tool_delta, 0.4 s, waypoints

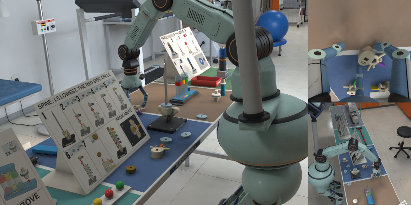R -125 562 1619, 1 100 0, 46 -1 -89, 74, tips 0 -45 147, 39 23 146, -39 23 147. Base. Camera 590, -2 32 95, 100 5 0

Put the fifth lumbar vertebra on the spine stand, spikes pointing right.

R500500505500500500470t500517500i486492500m514492500 B500500500
